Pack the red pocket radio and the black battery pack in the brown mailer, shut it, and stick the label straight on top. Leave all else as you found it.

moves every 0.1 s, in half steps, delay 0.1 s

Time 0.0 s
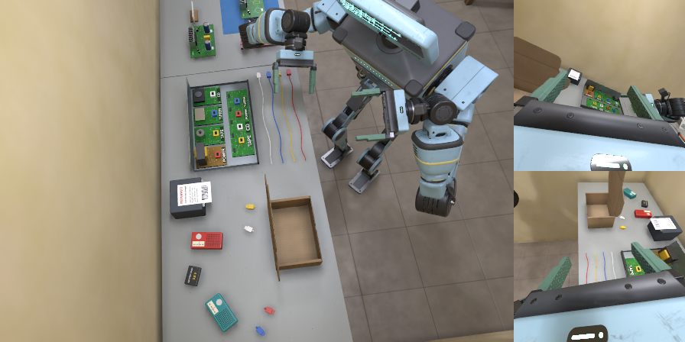C566 R520745427496556417404475488110e485768514 L557710381400507495494473596110e627770344

hold
R500496500 L500496500
R500486500e502486501 L502486501e502486501
R502472501e503474503 L501474502e506474502
R502462501e503462505 L502462501e508462502
R500454500499500502500e501454502 L500454500500500500500e504454501
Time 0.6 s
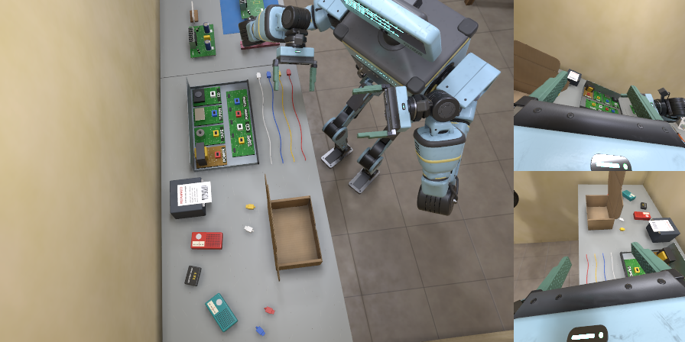C566 R520739427496556417404475488110e485762514 L557705382400507495494473596110e627765344

R500446500e502450501 L500446500e500448500
R500448500e504450501 L501446502499500502500e503450503
R502450501e505452505 L501450502e505452503
R499454502e504454507 L500454500e507456504
R499456502e506456508 L500454500498500499500e507456504
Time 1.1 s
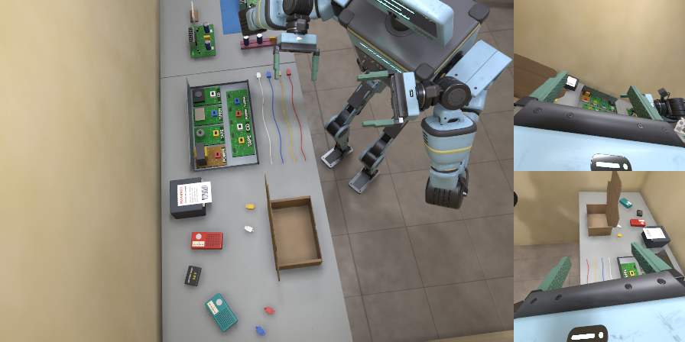C566 R520725428496555417404474488110e486749514 L557691382400506495494473596110e628751345

R500456500e506456510 L502456501e509458506
R502452501e508450510 L502452501e511456507
R502454501498500501500e509452513 L502454501e513456507
R500454500e510454511 L501454502e514458508
R500456500500500500500e512454511 L500456500e516460510
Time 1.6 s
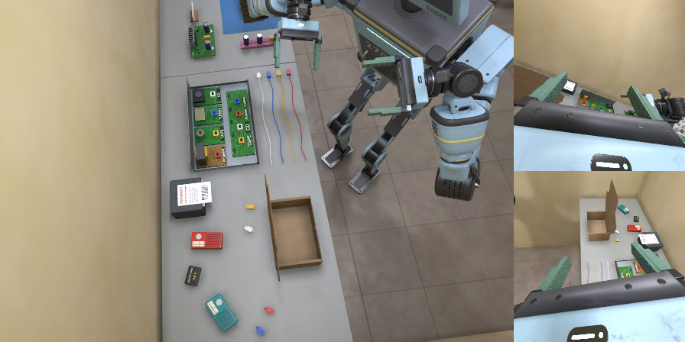C566 R520712428495555416404473488110e488736517 L558678382400507496494474596110e631739347

R500454500e513450514 L500456500499500502500e517460513
R500460500e514454518 L500462500e519464513
R500466500e516458519 L498466499e519466515
R498474499501500498500e519464522 L497472497501500498500e522472518
R497486497e521472522 L495486495503500497500e526482521
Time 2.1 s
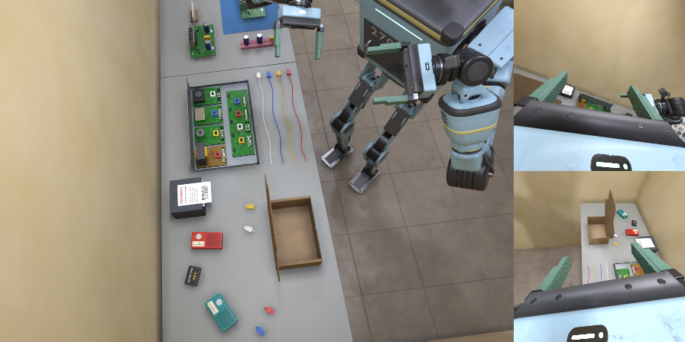C566 R520702428496555417404474488110e492724521 L557668382400506496494474596110e636729351

R497502497502500499500 L495502495
hold
L499504498
hold
hold
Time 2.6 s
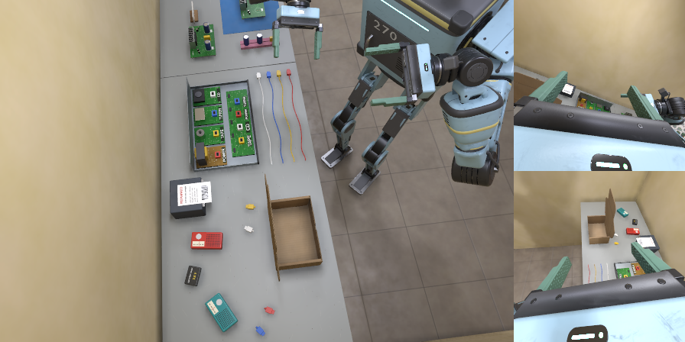C566 R519703427496556417404475488110e494723523 L557669381400508496494473596110e638729352

hold
B504503502
B512508507
B522514512
B531520517
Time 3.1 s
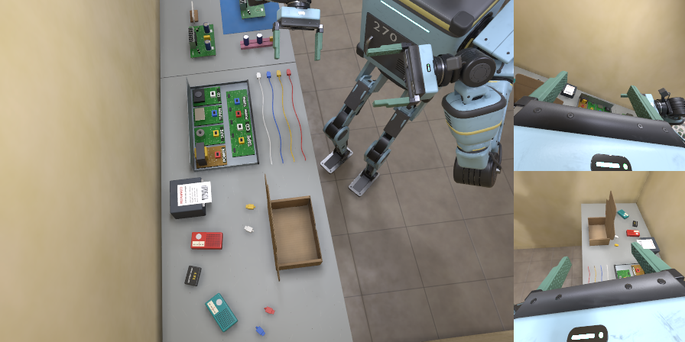C566 R519702421498556417404475486110e492723516 L558668376400507494492473596110e639729347

R498502491 B539525521
B546530524
B551533527
B554535529
B555537530
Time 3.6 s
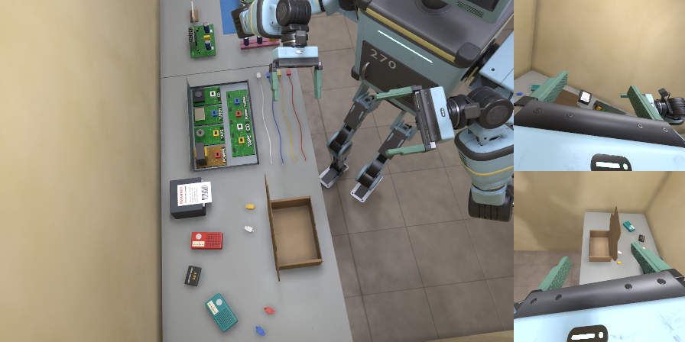C566 R518702382505556417406475477110e482723474 L560668340401507484483473595110e645729321

L500500500 B555537530
B554536530
B551534528
B547530525
B540526522
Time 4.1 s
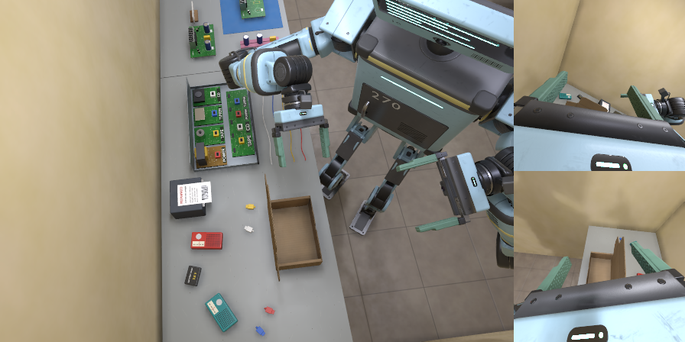C566 R521703341514556418409475468110e477723435 L567668304403507475474473593110e652729296

B533521518
B524516513
B515510508
B506504504
hold
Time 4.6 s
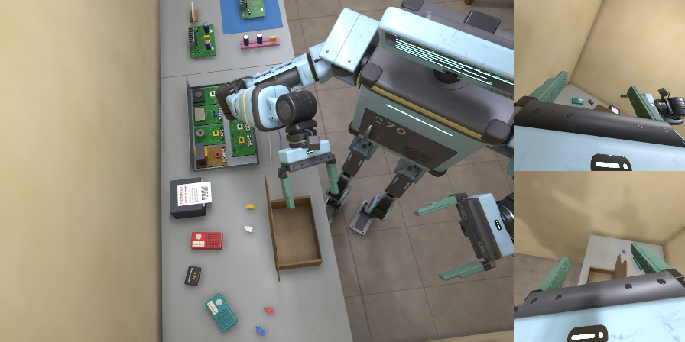C566 R525703320518556419411475463110e475723406 L572669285405507470469472591110e659729279

hold
hold
hold
hold
hold
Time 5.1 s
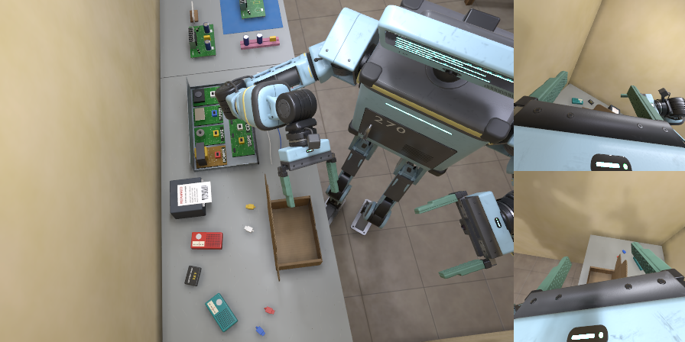C566 R525702321518556419411475463110e475723407 L572668286405507470469473591110e659729279

hold
R494500500504504499500
R484502498509510498496
R471502499513518497500
R463504501517524496500
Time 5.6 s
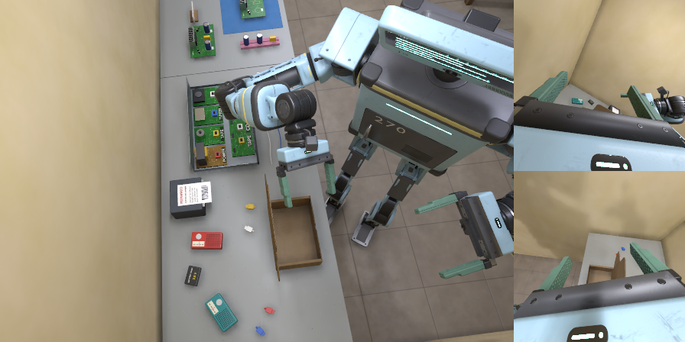C566 R521703321513560421408478468106e474721406 L572668286405507470469473591110e659729279

R455510499522528495500
R451516498522530495497
R449520497520530495500
R447524499520532493500
R445530498519534492500
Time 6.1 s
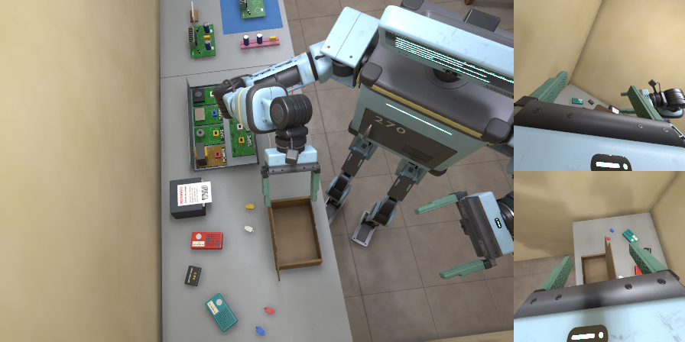C566 R508707321497574433401488492103e474716404 L572668286405507470469473591110e659729279

R445534498516534494496
R445540498516534494500
R445542498515534491500e498498506
R445548498514536493500e497500510
R443550498512536493496
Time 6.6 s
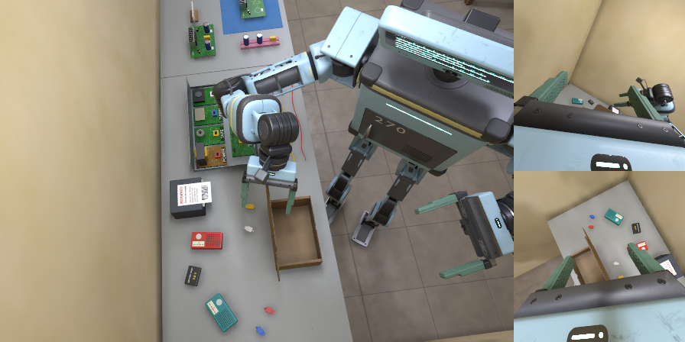C566 R493718320483584448403494522099e474716405 L572668286405507470469473591110e659729279

R443556498510536492500
R443560498508536492500
R445562498508536494500
R445566498506536493496 L500500500
R445568498506536493500
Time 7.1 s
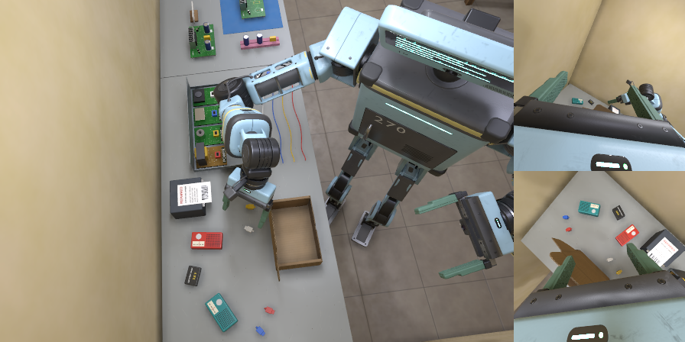C566 R479732320475588461414497550091e474720406 L572668286405507470469473591110e659729279

R445570498503538495500
R447574499503538497500
R447576499503538497500
R449576499501538496500
R449578499501538498500
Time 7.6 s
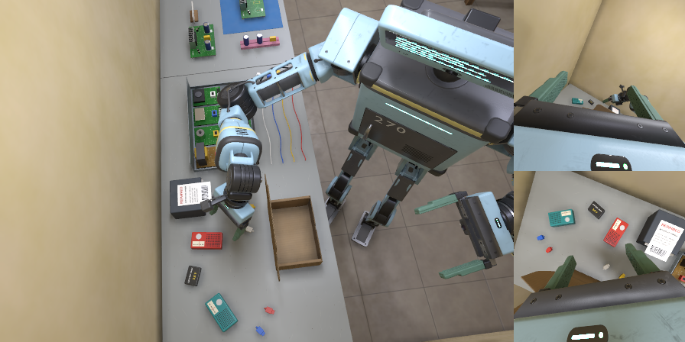C566 R463754319467591475439500579091e477728406 L572668286405507470469473591110e659729279

R451580498500538500500
R453580498498538501500
R455580499498538501500
R457580499499536502500
R461576500499536504500
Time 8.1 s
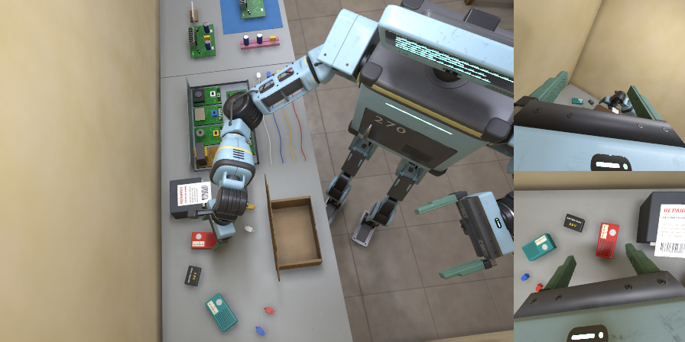C566 R450776319460591488471500596091e481735402 L572668286405507470469473591110e659729279

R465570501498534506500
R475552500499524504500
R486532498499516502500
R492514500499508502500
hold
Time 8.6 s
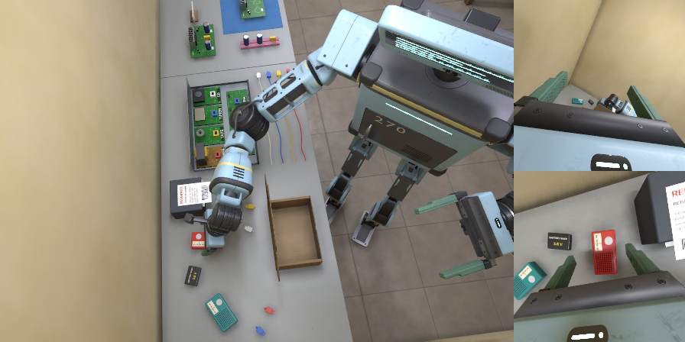C566 R444788319456590496491500600091e485739397 L572668286405507470469473591110e659729279

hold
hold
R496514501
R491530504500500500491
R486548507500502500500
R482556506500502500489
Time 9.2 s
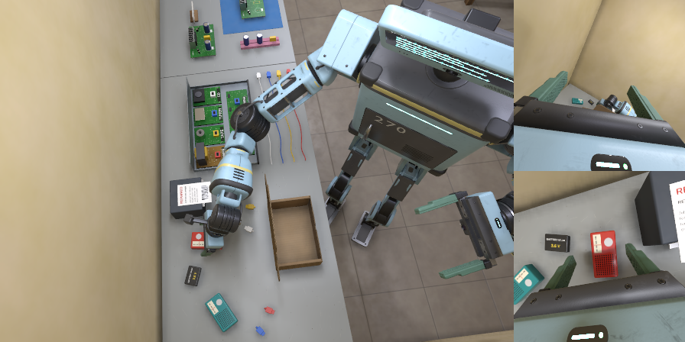C566 R443793320456590496491500600082e486740397 L572668286405507470469473591110e659729279

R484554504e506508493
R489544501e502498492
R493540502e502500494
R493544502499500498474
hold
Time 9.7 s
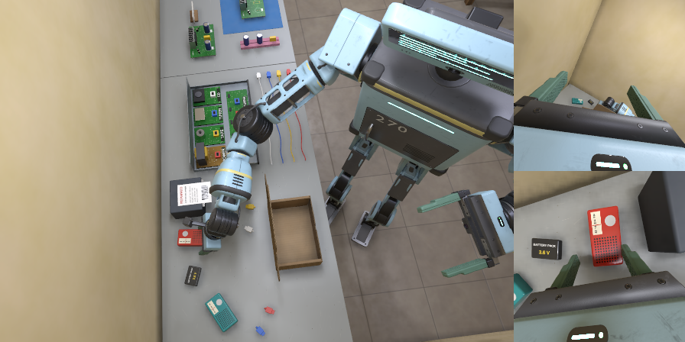C566 R440799321454589498492498600070e487739394 L574668287405507470469473591110e659730280

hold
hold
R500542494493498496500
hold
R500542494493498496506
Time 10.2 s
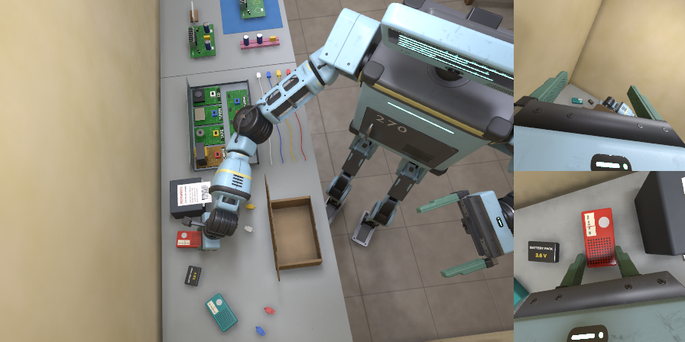C566 R439799322454589500493497600054e487739394 L573668287405507470469473591110e659730279

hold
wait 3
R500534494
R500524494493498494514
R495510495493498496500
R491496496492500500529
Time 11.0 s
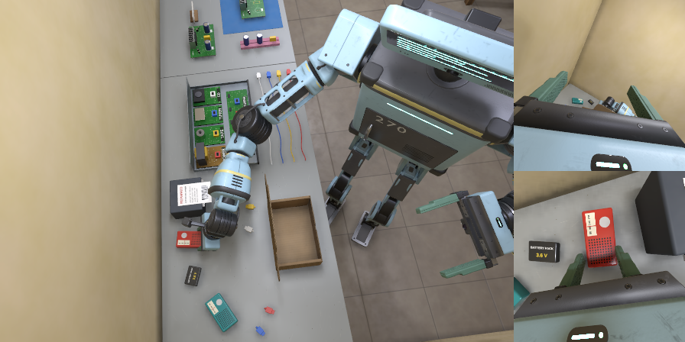C566 R439799320455589499492497600068e486739394 L573669286405507470469473591110e659730279

R480488505491502504500
R477482502490502506509
R477486502494502509500
R479492501496502509500
R483498502
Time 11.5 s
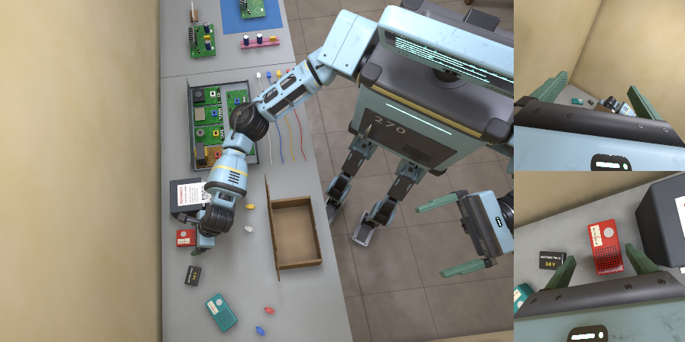C566 R433795321449586495494503600091e485738397 L573668286405507470469473591110e658729279

R489500501497500503500
hold
hold
hold
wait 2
R499504502
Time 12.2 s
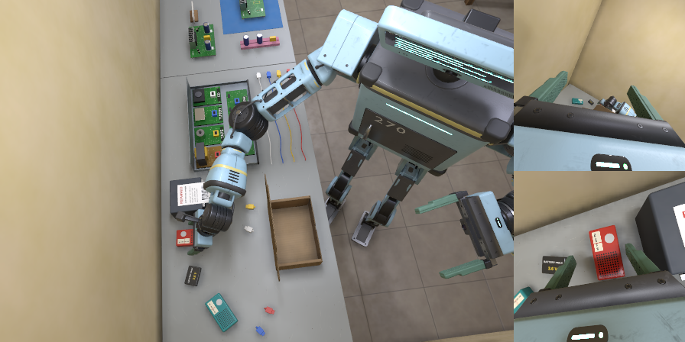C566 R432795321448585494494504600091e484738397 L572668286405507470469473591110e659729279

R499506502
hold
hold
hold
R498504501502500501500
R495508505504500501497
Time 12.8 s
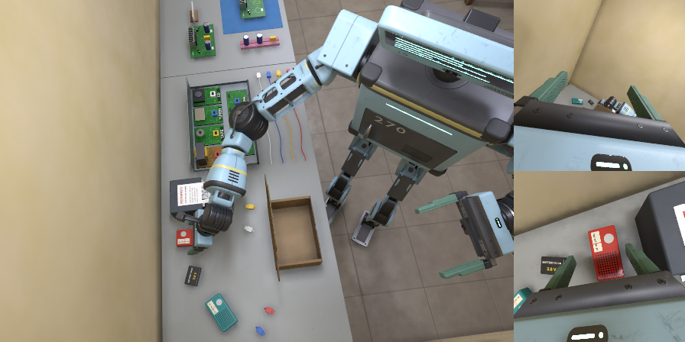C566 R432796322448585494494503600091e484738397 L572668286405507470469473591110e659729279

R488514507503498503500
R483518510503498503494
R483524510503498503500
R486524505
R491526502502500501500e503496488
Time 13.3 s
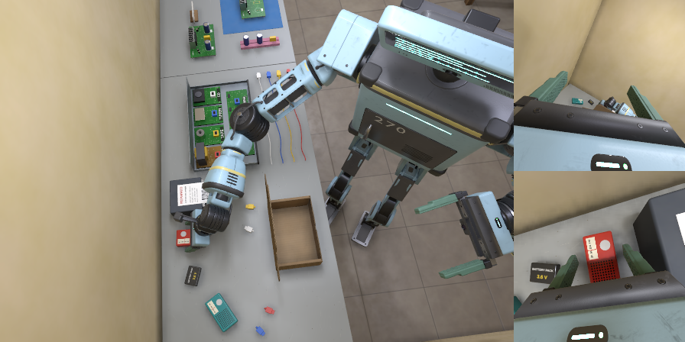C566 R428801324446584496493500600082e485739396 L572668286405507470469473591110e659729279

R492522500502500501500e501492488
R494516500e500494492
R498512501e501496496
R498504499
hold
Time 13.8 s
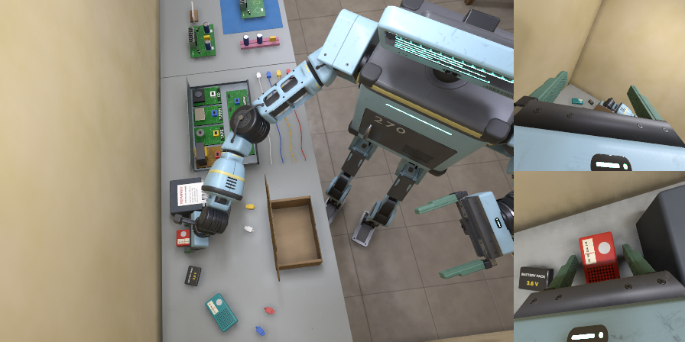C566 R426804324445584496493500600082e486738394 L572668286405507470469473591110e659729279

hold
R500500500500500500469
hold
hold
hold
hold
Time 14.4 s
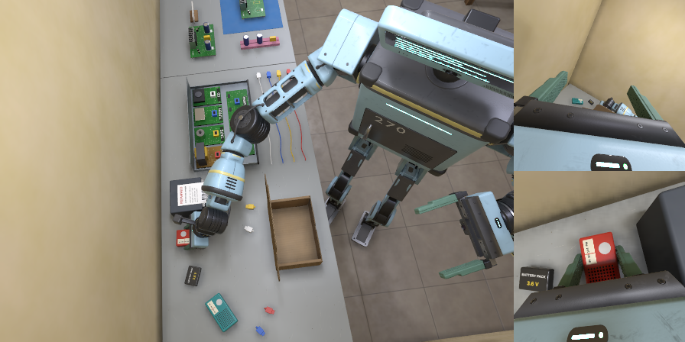C566 R426804324445584496493500600056e486738394 L572668286405507470469473591110e659729279

hold
R500502500500500500494
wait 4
R502494501
R502484499500498500500
R505476495500490500500
R511474490498482501500
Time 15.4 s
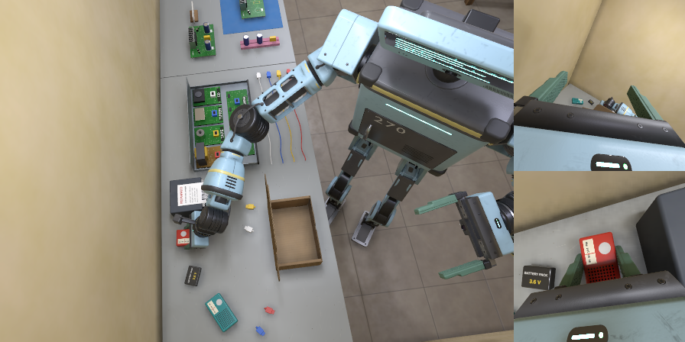C566 R427801323446584495490500599056e484737396 L572668286405507470469473591110e659729279

R518480486498472501500
R521486483498466501500
R523490483498462501500
R526492488495462503500
R527492492496462501500
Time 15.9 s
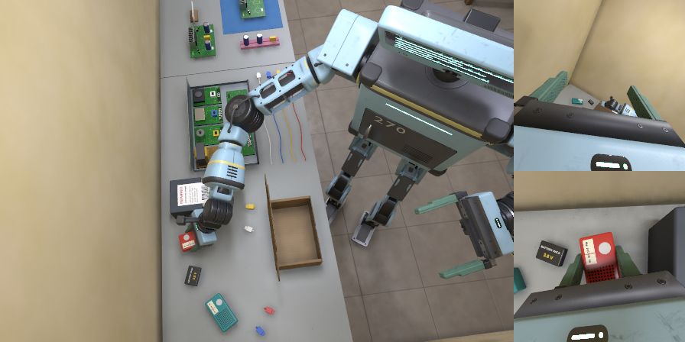C566 R433798319448582476460502592056e480736405 L572668286405507470469473591110e659729279

R528492495498462501500
R527490499498462501500
R530492504496462501500
R529492508496462499500
R530490512496462499500
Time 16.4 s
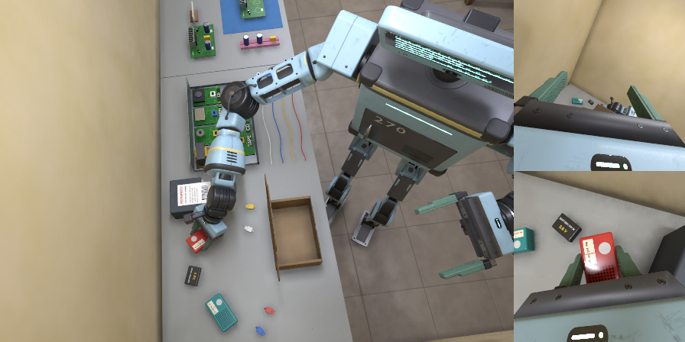C566 R440796319460581457431503572056e477734416 L572668286405507470469473591110e659729279

R531488516496462499500
R534490521496462499500
R537490526496462499500
R537490532498462499500
R538490537499460498500
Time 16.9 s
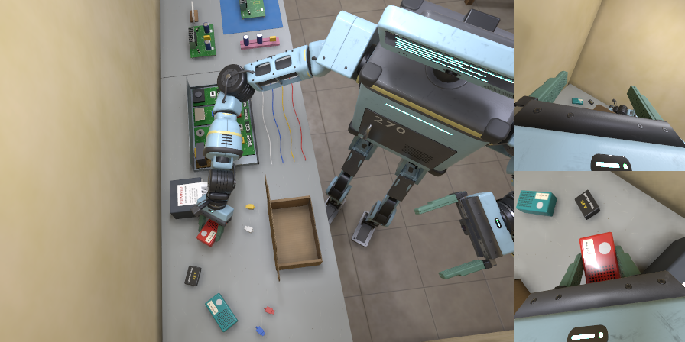C566 R450793325478579443410505543056e475729429 L572668286405507470469473591110e659729279

R539490541499460498500
R541488548499462498500
R544488555499462498500
R546488562499462498500
R549486566501462498500
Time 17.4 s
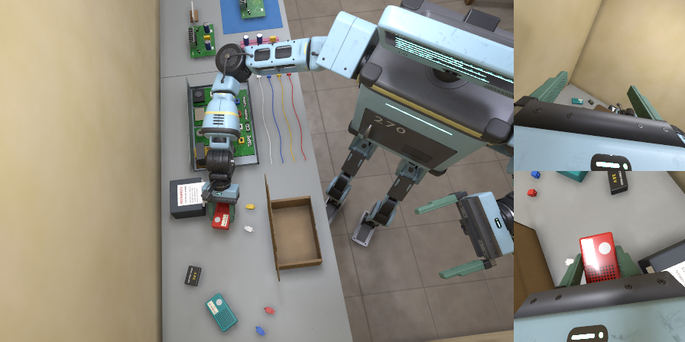C566 R461790339501579438401507508056e474721444 L572668286405507470469473591110e659729279

R553486574501462498500
R555488576501462498500
R551488573502466499500
R547488566502472501500
R539490556502478501500
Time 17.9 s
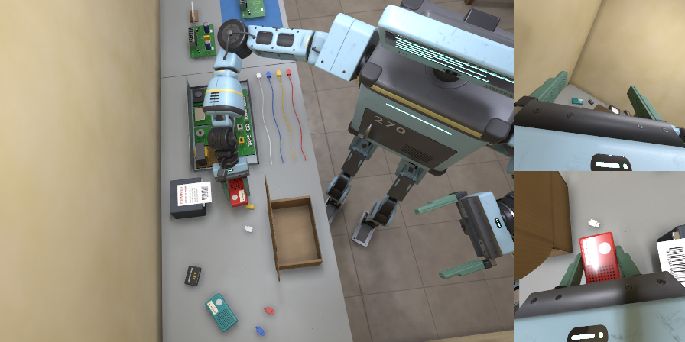C566 R475786357520579442403508477056e477711458 L572668286405507470469473591110e659729279

R533494548502484501500
R531494541502486501500
R531494539502488501500
R533492542502488501500
R540490545504488501500
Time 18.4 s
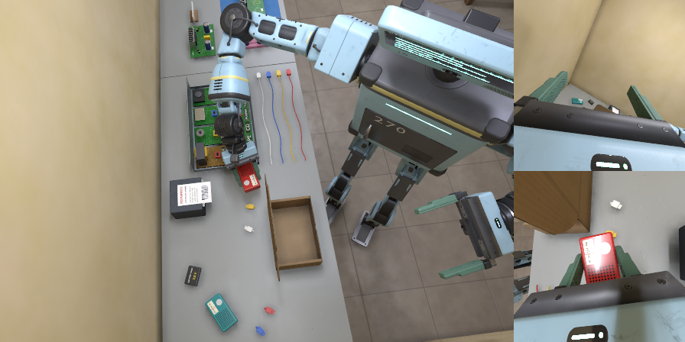C566 R484785369526580446407507465056e479704465 L572668286405507470469473591110e659729279

R555488551505488503500
R569486551507488506500
R578484535509492506500
R579484512511500507500
R570486483511506507500
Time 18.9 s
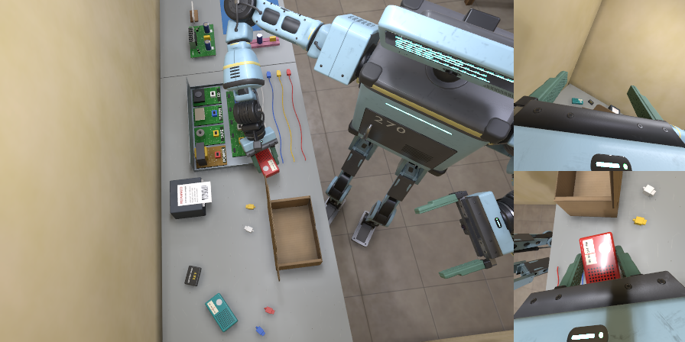C566 R500782379526584454409505458056e482697470 L572668286405507470469473591110e659729279

R556490459509510506500
R540494442507514506500
R529494435507516506500e473568435
R526494424507516506500
R525494413507516506500
